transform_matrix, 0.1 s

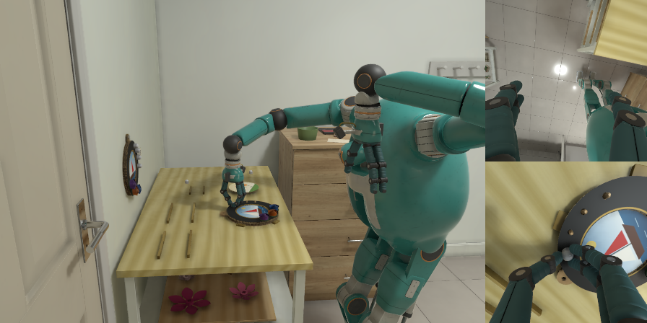R 524 -249 36, 0 0 -100, -75 66 0, 7, tips 0 -13 146, 12 13 147, -12 10 146. L 307 321 314, -1 0 -100, 0 -100 0, 126, tips 0 75 145, 12 -74 147, -12 -74 147. Base. Camera 786 1139 619, -20 -94 -28, -98 21 0
right matrix: -0.662 -0.749 0.000 0.524 -0.749 0.662 -0.004 -0.249 0.003 -0.003 -1.000 0.036; gripper: 0.007; thumb: 0.000 -0.013 0.146; index: 0.012 0.013 0.147; middle: -0.012 0.010 0.146
left matrix: 1.000 0.004 -0.010 0.307 0.004 -1.000 0.001 0.321 -0.010 -0.001 -1.000 0.314; gripper: 0.126; thumb: 0.000 0.075 0.145; index: 0.012 -0.074 0.147; middle: -0.012 -0.074 0.147
base: 0.000 0.000 0.000

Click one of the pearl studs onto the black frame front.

right matrix: -0.662 -0.750 0.000 0.523 -0.750 0.662 -0.004 -0.248 0.003 -0.002 -1.000 0.033; gripper: 0.000; thumb: 0.000 -0.008 0.144; index: 0.012 0.008 0.145; middle: -0.012 0.006 0.145
left matrix: 1.000 0.003 -0.010 0.307 0.003 -1.000 0.001 0.321 -0.010 -0.001 -1.000 0.314
